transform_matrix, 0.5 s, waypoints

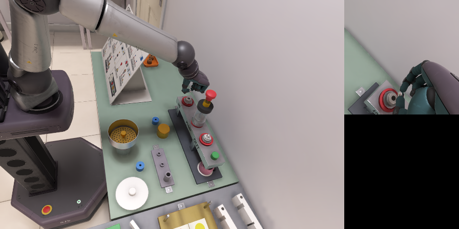R 602 -96 963, -1 1 -100, 97 26 0, 3, tips 17 33 107, 18 57 108, 7 45 65, -10 42 58, -22 41 52. Base. Camera 258 -582 1476, 34 56 -75, 93 -31 19
matrix: -0.255 0.967 -0.006 0.602 0.967 0.255 0.006 -0.096 0.008 -0.004 -1.000 0.963; gripper: 0.003; thumb: 0.017 0.033 0.107; index: 0.018 0.057 0.108; middle: 0.007 0.045 0.065; ring: -0.010 0.042 0.058; little: -0.022 0.041 0.052
base: 0.000 0.000 0.000

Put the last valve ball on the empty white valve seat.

matrix: -0.244 0.970 -0.002 0.606 0.970 0.244 0.000 -0.099 0.001 -0.002 -1.000 0.947; gripper: 0.000; thumb: 0.017 0.035 0.106; index: 0.018 0.054 0.107; middle: 0.007 0.044 0.067; ring: -0.010 0.041 0.060; little: -0.021 0.040 0.054
